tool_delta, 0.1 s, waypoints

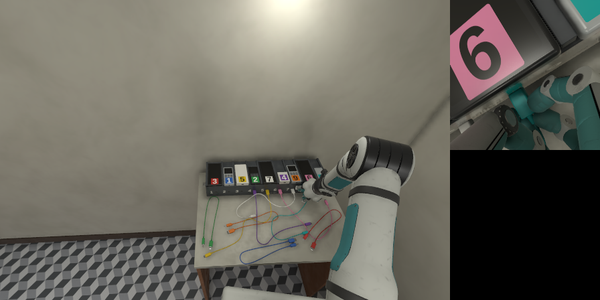R 416 885 625, 0 87 50, 6 50 -87, 23, tips 0 27 100, 15 -3 133, 10 13 133, -8 12 133, -14 -3 133. Base. Camera 922, 0 69 73, 100 0 0

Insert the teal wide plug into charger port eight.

R500499501500500500496t500500500i496500498m498499499r503497498l504500498 B500500500
